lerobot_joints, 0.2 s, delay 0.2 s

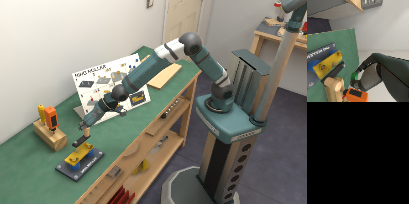R joints 6 33 97 -4 -55, 734 -84 203, 39 -53 -75, 82 58 1, 10, tips 15 29 124, 16 64 125, 6 45 63. Torso joints 670. Base. Camera 916 920 1133, -37 -70 -62, -91 42 7
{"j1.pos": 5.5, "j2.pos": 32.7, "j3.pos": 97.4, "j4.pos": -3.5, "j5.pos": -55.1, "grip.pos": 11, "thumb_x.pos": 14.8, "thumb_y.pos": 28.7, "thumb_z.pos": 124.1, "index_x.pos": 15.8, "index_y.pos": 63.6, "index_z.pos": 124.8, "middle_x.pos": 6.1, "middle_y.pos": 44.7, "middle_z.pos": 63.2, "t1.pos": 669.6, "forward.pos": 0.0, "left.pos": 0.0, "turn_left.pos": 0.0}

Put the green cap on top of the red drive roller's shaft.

{"j1.pos": 3.4, "j2.pos": 43.1, "j3.pos": 89.1, "j4.pos": -6.5, "j5.pos": -55.5, "grip.pos": 0, "thumb_x.pos": 15.9, "thumb_y.pos": 40.9, "thumb_z.pos": 121.0, "index_x.pos": 17.3, "index_y.pos": 52.2, "index_z.pos": 121.2, "middle_x.pos": 6.0, "middle_y.pos": 45.0, "middle_z.pos": 63.9, "t1.pos": 669.7, "forward.pos": 0.0, "left.pos": 0.0, "turn_left.pos": 0.0}
